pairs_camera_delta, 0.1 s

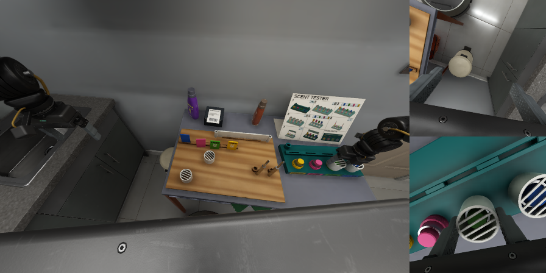R 668 133 686, 0 57 82, 97 19 -14, 57. L -421 0 456, 0 57 82, -100 2 -2, 110. Base. Camera 711, 0 -58 -82

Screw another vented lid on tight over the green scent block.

R: position x=-1 y=+1 z=+3 rotation rx=+0.0 ry=+17.7 rz=+26.0 grip=-10 | L: position x=+1 y=-1 z=+0 | base forward=+0 left=+0 turn_left=+0.0
